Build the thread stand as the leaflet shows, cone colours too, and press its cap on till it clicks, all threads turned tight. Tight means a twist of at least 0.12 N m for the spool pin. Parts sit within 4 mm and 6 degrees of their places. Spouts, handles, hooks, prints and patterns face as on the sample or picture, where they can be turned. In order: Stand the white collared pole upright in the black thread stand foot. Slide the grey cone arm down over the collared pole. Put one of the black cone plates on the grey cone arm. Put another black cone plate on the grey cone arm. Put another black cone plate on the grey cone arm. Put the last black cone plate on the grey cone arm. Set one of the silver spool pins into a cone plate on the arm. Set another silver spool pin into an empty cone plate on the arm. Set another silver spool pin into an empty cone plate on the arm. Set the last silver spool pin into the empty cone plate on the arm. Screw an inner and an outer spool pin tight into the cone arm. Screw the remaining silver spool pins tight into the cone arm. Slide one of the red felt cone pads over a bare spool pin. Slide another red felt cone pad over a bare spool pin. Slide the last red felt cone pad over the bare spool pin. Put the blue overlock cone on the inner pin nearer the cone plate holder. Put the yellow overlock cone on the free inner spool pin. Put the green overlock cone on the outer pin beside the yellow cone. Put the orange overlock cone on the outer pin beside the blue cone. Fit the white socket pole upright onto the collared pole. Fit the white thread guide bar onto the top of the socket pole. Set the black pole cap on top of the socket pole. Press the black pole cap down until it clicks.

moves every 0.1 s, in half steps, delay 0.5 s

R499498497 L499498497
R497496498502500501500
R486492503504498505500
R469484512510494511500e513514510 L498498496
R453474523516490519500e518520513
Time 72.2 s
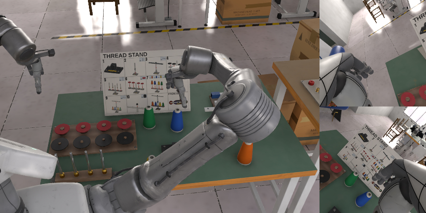C540 R511677478500600500468500595104t509490633i525612635m507613635r489613631e541607373 L386670493500600500532500405104t509510633i525388635m506387635r489387631e326631414

R438464532523488528500e526530516
R428452540531490533500e531540519
R423438544535492538500e535548524
R425426545535496543500e538554530
R432422550534500544500e537560539
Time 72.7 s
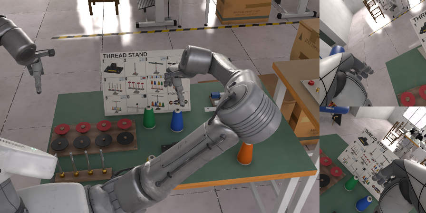C540 R506675481494600505465493594104t509490633i525612635m507613635r489613631e543610374 L386670493500600500532500405104t509510633i525388635m506387635r489387631e326631414

R442426551532506543500e536568548
R452440550524514538500
R456460548512518533500e524570564
R457484544502518527500e517572572
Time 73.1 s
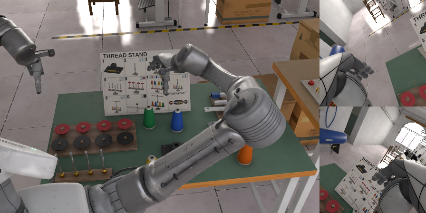C540 R490663491468592525464464586104t509490633i525612635m507613635r489613631e549618378 L386670493500600500532500405104t509510633i525388635m506387635r489387631e326631414

R454518540490518513500e509570581
R452542536483516497500e496566589
R449564525475508480500
R448576512470500465500
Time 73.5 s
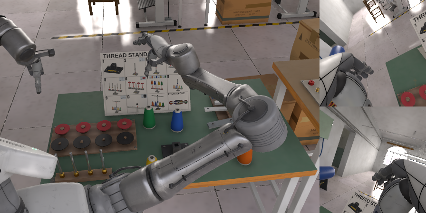C540 R478648503446572543484441579104t509490633i525612635m507613635r489613631e555631388 L386670493500600500532500405104t509510633i525388635m506387635r489387631e326631414

R450580497470490453500
R454572483472480450500
R460562473473474453500
R463548468477470458500e460520565
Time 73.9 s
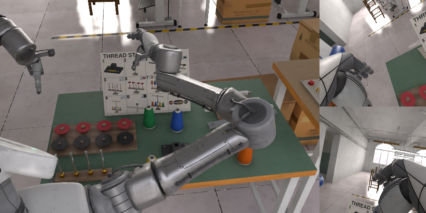C540 R469654512447573543496448585104t509490633i525612635m506613635r489613631e555644405 L386670493500600500532500405104t509510633i525388635m506387635r489387631e326631414

R467536466481468462500e463520557
R473526467484472469500e466516547
R480518471487478475500
R488508478491484485500
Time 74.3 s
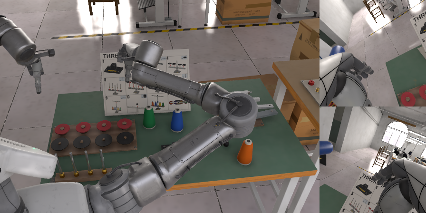C540 R460672510472594520474472592104t509490633i525612635m506613635r489613631e548650422 L386670493500600500532500405104t509510633i525388635m506387635r489387631e326631414

R493502489495490492500
hold
R499498497
hold
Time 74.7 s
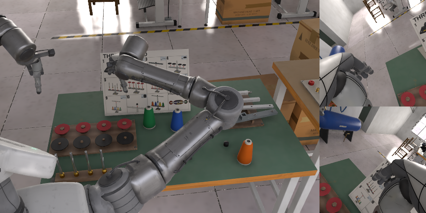C540 R454680503495600503450495586104t509490633i525612635m506613635r489613631e541653431 L386670493500600500532500405104t509510633i525388635m506387635r489387631e326631414

hold
hold
hold
R498494496
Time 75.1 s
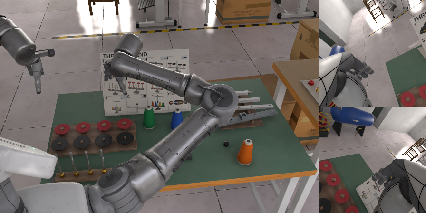C540 R454681501500600500444500583104t509490633i525612635m506613635r489613631e540653432 L386670493500600500532500405104t509510633i525388635m506387635r489387631e326631414

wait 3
B500499500
B499494498
B499486496
B498477495
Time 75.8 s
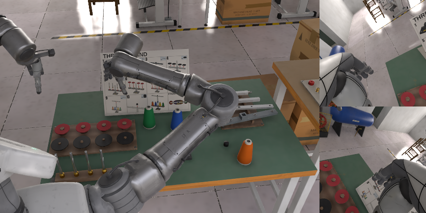C540 R453681501500600500445500583104t509490633i525612635m506613635r489613631e540652432 L386670493500600500532500405104t509510633i525388635m506387635r489387631e326631414

B497470493
R504500498 B496463491
B496456489
B495450488
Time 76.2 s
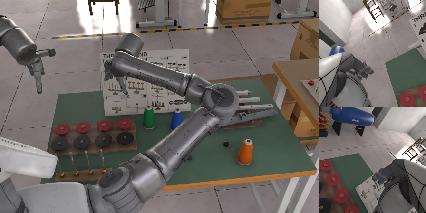C540 R456681501501600500445500584104t509490633i525612635m506613635r489613631e543652432 L388670493500600500531500405104t509510633i525388635m506387635r489387631e329631415

B494446486
B494442485
B494439485
B493435484
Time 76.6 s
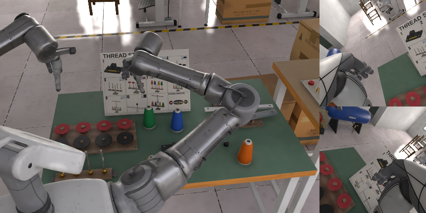C540 R476681504500600500447500585104t509490633i525612635m506613635r489613631e561652432 L409670498500600500529500404104t509510633i525388635m506387635r489387631e347631421

B493434483
B493434483
B493435484
B494436485
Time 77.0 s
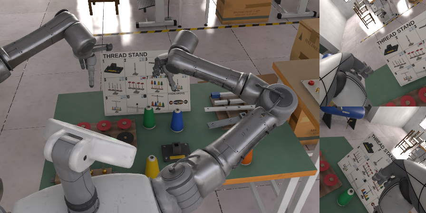C540 R509681506500600500451500587104t509490633i525612635m506613635r489613631e590652432 L441670503500600500525500403104t509510633i525388635m506387635r489387631e375631429

B494438485
B494441485
B494446486
B495451488
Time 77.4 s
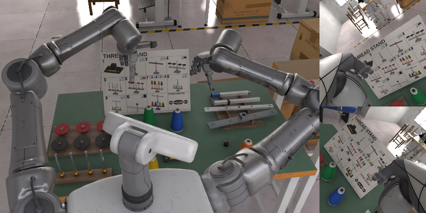C540 R546681508500600500455500590104t509490633i525612635m506613635r489613631e623652429 L478670508500600500520500402104t509510633i525388635m506387635r489387631e409631437

B496457489
B497464491
B497471493
B498479495
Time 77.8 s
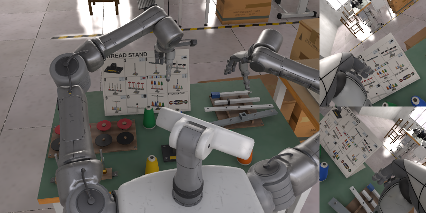C540 R579681508500600500459500591104t509490633i525612635m506613635r489613631e652652426 L511670511500600500515500401104t509510633i525388635m506387635r489387631e438631443

B498486496
hold
hold
hold
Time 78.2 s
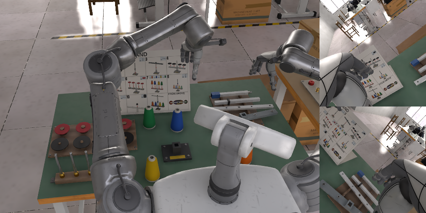C540 R600681507500600500462500592104t509490633i525612635m506613635r489613631e671652423 L532670512500600500513500401104t509510633i525388635m506387635r489387631e457631446

hold
hold
hold
hold
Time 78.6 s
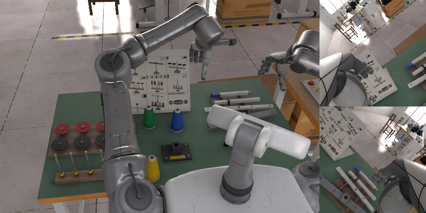C540 R604681506500600500463500593104t509490633i525612635m506613635r489613631e675652422 L536670512500600500512500401104t509510633i525388635m506387635r489387631e462631446

hold
hold
L500500496499500497500
R499498497 L507502493497500493500
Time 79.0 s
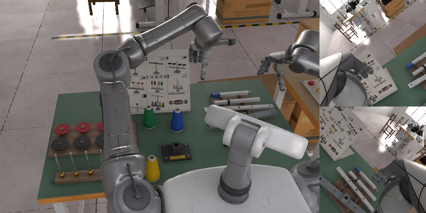C540 R604681506500600500463500593104t509490633i525612635m506613635r489613631e675652422 L536670512500600500512500401104t509510633i525388635m506387635r489387631e462631447

L512504488496498488500e498508503
L518506483492498479500e492508502
L525506478488496469500e487510502
L531506472485494463500e483518504
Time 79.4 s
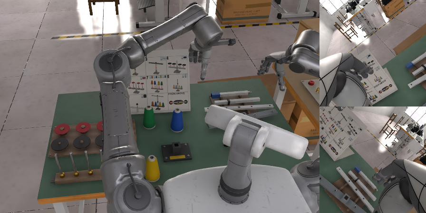C540 R604681506500600500463500593104t509490633i525612635m506613635r489613631e675652422 L536670512500600499512499401104t509510633i525388635m506387635r489387631e462631447

L538502465480492457500e479522504
L543496461473488448500e475526503
L545486457469484441500e470528503
L544474455462480436500e467528501
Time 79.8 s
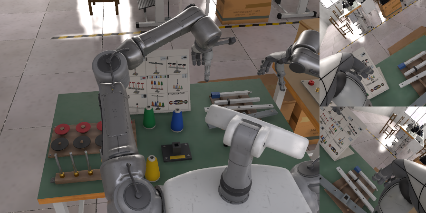C540 R604681506500600500463500593104t509490633i525612635m506613635r489613631e675652422 L541672509515599494513492401104t509510633i525388635m506387635r489387631e460632447

L542458455453476431500e462534500
L537444459445470426500e461538499
L525430471437466423500e455540496
L509416485429462421500e452544494
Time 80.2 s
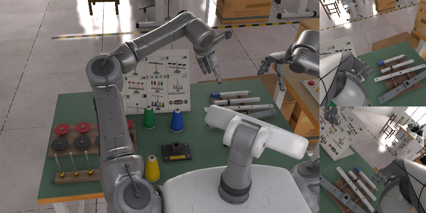C540 R604681506500600500463500593104t509490633i525612635m506613635r489613631e675652422 L553671500551584480515469406104t509510633i525388635m506387635r489387631e454637447

L493408500418458419500e451542491
L471406520407456419500e451544488
L450412542400454419500e449550487
L427426565391452418500e448552485
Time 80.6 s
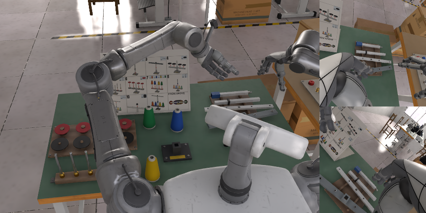C540 R604681506500600500463500593104t509490633i525612635m506613635r489613631e675653422 L563658492589536472506430429104t509510633i525388635m506387635r489387631e445643446

L405450582383454419500e449548480
L386480597378454420500e448552477
L372514604372454421500e450548474
L361550603369454419500e448550470
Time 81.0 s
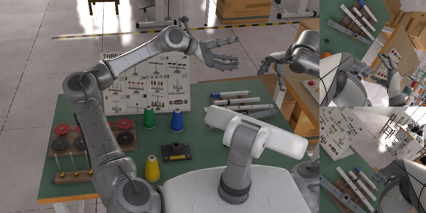C540 R604681506500600500463500593104t509490633i525612635m506613635r489613631e675652422 L558636498595469505470406484104t509510633i525388635m506387635r489387631e434650443

L356584592371452420500
L353606571376450423500
L349620550384450429500e450554460
L347610523400450438500e454558457
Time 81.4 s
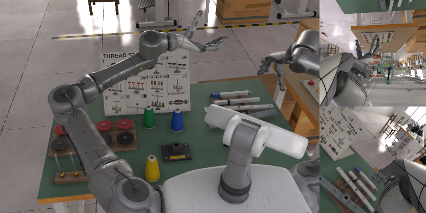C540 R604681506500600500463500593104t509490633i525612635m506613635r489613631e675652422 L534630521556458571420451535104t509510633i525388635m506387635r489387631e423658437

L347590497419452452500e456564454
L356556474443462474500e459562451
L370536460460476489500e466558453
L380528447465484495500e470554453
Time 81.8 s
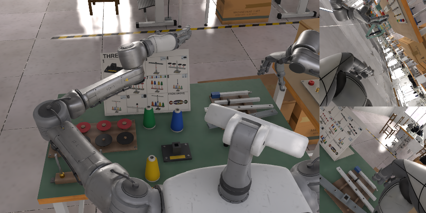C540 R604681506500600500463500593104t509490633i525612635m506613635r489613631e675652421 L501654539517521596405530510104t509510633i525388635m506387635r489387631e412668429

L384534433464488494500e466544444
L384548417455490486500e463536435
L391554402445490475500e461522429
L409552397442490469500e463506430
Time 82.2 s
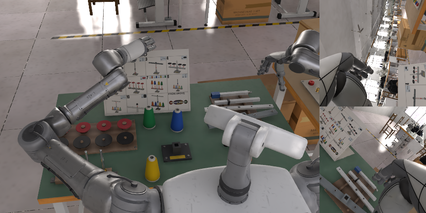C540 R604681506500600500463500593104t509490633i525612635m506613635r489613631e675653421 L470670534502561579418547467104t509510633i525388635m506387635r489387631e402681418

L428544397441490466500e465492431
L445532403441490466500e473490441
L458520408446490466500
L467510416452490471500
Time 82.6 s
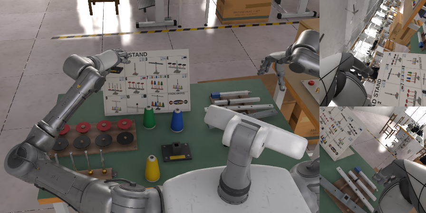C540 R604681506500600500463500593104t509490633i525612635m506613635r489613631e675652422 L446681517506583556426541446104t509510633i525388635m506387635r489387631e394688404

L475504423457490474500
L482498435462492479500
L487494445467494482500
L491492457474496484500
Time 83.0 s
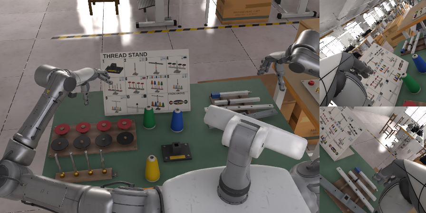C540 R604681506500600500463500593104t509490633i525612635m506613635r489613631e675652422 L435690494526594520441532426104t509510633i525388635m506387635r489387631e387687389

L494492468481496488500
L496494479488498493500
L498496487
hold
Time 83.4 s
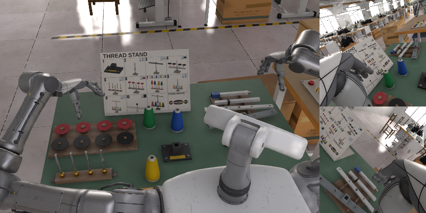C540 R604681506500600500463500593104t509490633i525612635m506613635r489613631e675652422 L431690479542591496450519415104t509510633i525388635m506387635r489387631e384683381

hold
hold
hold
hold
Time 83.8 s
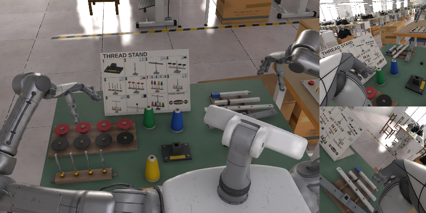C540 R604681506500600500463500593104t509490633i525612635m506613635r489613631e675652422 L430689474547587489453514413104t509510633i525388635m506387635r489387631e384681378

L502496497
hold
L502496497
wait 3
Rr500499500
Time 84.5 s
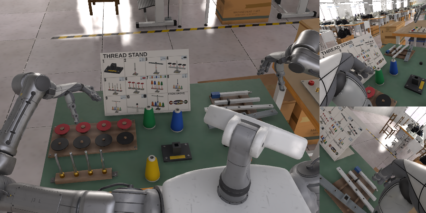C540 R604681506500600500463500593104t509490633i525612635m506613635r489613631e675652422 L430689474547587488453514413104t509510633i525388635m506387635r489387631e383681378

Rr499481501
Ri501500500r499449488
Rr500435456
Rr501456445
Rr502483459
hold
Rr501499493
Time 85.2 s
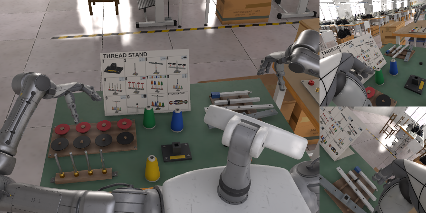C540 R604681506500600500463500593104t509490633i525612635m506613635r488588631e675652422 L430689474547587488453514413104t509510633i525388635m506387635r489387631e383681378

R501498498t500503501i500498501m500499500r500501496 L501500498
R500490500t501507501i500495501m500495500 L501510498
R499482506t501510500i500491500m500492500 L501522498
R494488517499504502500t502510500i500492499m500490500 L499530497499498502500
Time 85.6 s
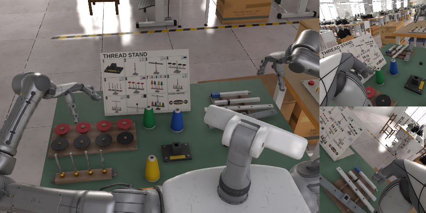C540 R604681506500600500463500593104t509490633i526612635m506613635r489543576e675652422 L430689474547587488453514413104t509510633i525388635m506387635r489387631e383681378

R489504529498506503500t502509500m500489500 L499534497
R490520536500506504500t501509500i500495499m500489500 L501522498500500500500
R487532539500506504500t502510500i500492500m500489500 L501508498
R487538539500506504500t502510500i500490500m500489500
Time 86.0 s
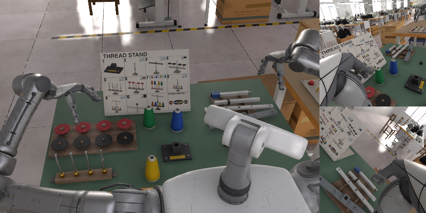C540 R604679507500600500463500593093t510497634i526605637m506608635r489544572e674652423 L431691474547587489453514413104t509510633i525388635m506387635r489387631e384682377

R487542539500506504500t502510500i500490500m500489500
R489544538500506504500t502510500i500490500m500489500
R489544538501506506500t501509500i500489500m500490500
R489544538501506506500t501509500i500489500m500495500
